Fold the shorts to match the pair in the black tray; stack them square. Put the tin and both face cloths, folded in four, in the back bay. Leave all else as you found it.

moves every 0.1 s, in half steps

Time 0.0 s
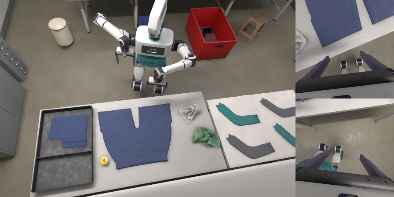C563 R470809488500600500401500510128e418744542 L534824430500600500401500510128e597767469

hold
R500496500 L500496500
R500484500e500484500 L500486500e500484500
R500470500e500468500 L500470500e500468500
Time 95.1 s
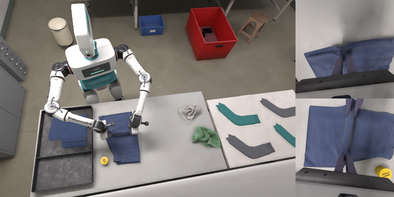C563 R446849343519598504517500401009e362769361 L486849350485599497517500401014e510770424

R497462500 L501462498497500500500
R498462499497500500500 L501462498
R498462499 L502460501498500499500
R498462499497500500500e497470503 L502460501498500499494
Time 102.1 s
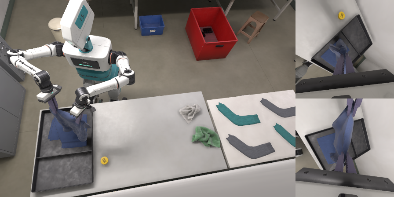C563 R362778361502591458463462415008e302732435 L400778344471592473463463415007e479736404

L503500500 B491501456
R503500500 B493500467
L504498498 B495500478
R501500498 B498500490
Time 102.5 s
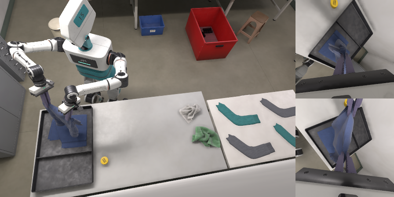C563 R349778370498591458454462420008e298732449 L385778349468592476454463419007e470736399

L504498498
L504500498
hold
R499498502
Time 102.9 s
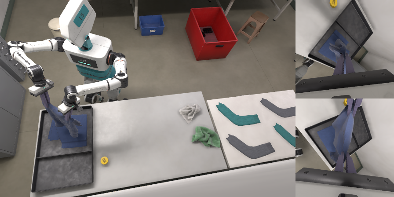C563 R349778369497591458454462420008e298732449 L385778348468592476454463420007e471736399

hold
hold
hold
hold
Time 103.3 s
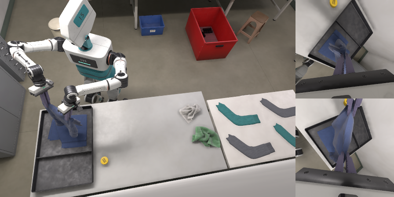C563 R349778370497591458454462420008e298732449 L385778349468592476454463420007e470736399

hold
hold
hold
hold
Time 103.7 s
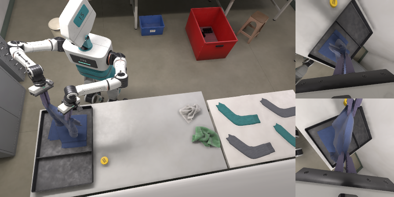C563 R349778370497591458454462420008e298732449 L385778349468592476454463420007e470736399

hold
hold
hold
hold
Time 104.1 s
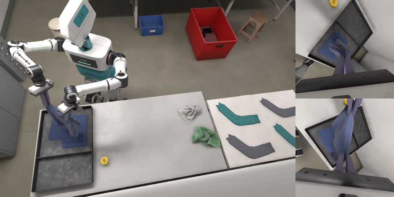C563 R349778370497591458454462420008e298732449 L385778349468592476454463420007e470736399

hold
hold
hold
hold
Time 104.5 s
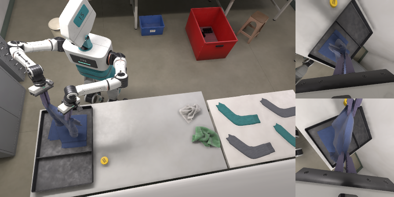C563 R349778370497591458454462420008e298732449 L385778349468592476454463420007e470736399

hold
hold
hold
hold
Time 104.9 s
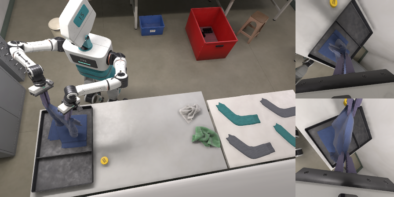C563 R349778370497591458454462420008e298732449 L385778349468592476454463420007e470736399

hold
hold
hold
hold
